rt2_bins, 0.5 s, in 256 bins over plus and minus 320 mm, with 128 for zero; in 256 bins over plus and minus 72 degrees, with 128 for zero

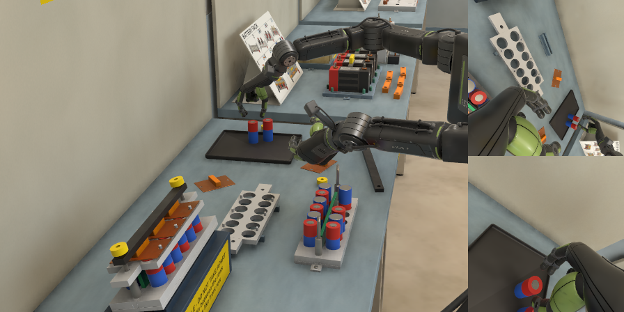R 545 -544 104, 0 0 -100, 85 -52 0, 43, tips 15 18 124, 24 76 125, 6 76 125, -10 40 66, -21 39 60. L 528 -5 245, -12 -99 0, -61 8 79, 46, tips 15 -16 124, 24 -77 125, 7 -77 125, -10 -40 66, -21 -39 59. Base. Camera 922 1377 822, -15 -90 -40, -98 18 -4

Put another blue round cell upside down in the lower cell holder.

0 129 128 117 128 128 128 176 128 132 128 128 124 128 128 124 128 128 128 128 128 128 128 128 128 128 128 128 128 133 128 128 128 128 128 128 128 128 128 128 128 128 128 128 128 128 128 128
